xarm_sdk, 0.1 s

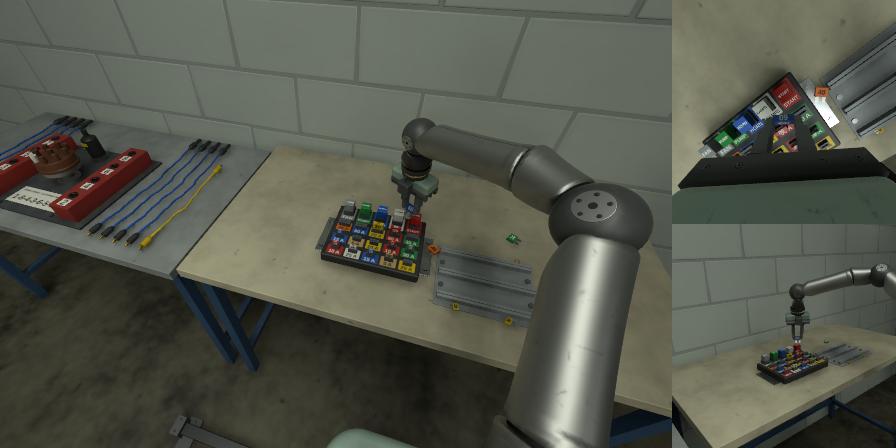R 659 153 129, 11 -7 -99, -54 -84 0, 28. Base. Camera 10 173 688, 67 20 -71, 28 -96 0
arm.set_servo_cartesian([658.9, 152.7, 128.7, -180.0, -7.7, -33.0])
arm.set_gripper_position(215)
base.move(0.0, 0.0, 0.0)

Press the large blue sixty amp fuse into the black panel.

arm.set_servo_cartesian([645.0, 201.2, 127.0, -179.6, -21.8, -21.0])
arm.set_gripper_position(7)
base.move(0.0, -0.1, 0.0)
